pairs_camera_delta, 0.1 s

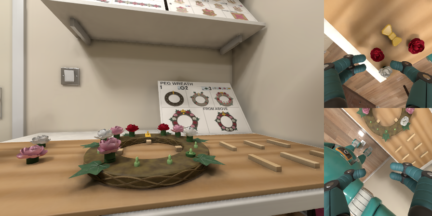R 108 -188 135, 0 100 -1, 59 1 81, 49, tips 0 -33 130, 12 32 131, -12 32 131. L -452 56 192, 0 100 0, 83 0 -56, 49, tips 0 34 130, 12 -32 131, -12 -32 131. Base. Head -9 0. Camera 981, 0 -100 0

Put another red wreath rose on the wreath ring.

R: position x=+0 y=+0 z=+0 grip=+1 thumb thumb_x=+0 thumb_y=+0 thumb_z=+0 index index_x=+0 index_y=+0 index_z=+0 middle middle_x=+0 middle_y=+1 middle_z=+0 | L: position x=-2 y=+17 z=+0 grip=+1 thumb thumb_x=+0 thumb_y=+0 thumb_z=+0 index index_x=+0 index_y=+0 index_z=+0 middle middle_x=+0 middle_y=+0 middle_z=+0 | base forward=+0 left=+0 turn_left=+0.0
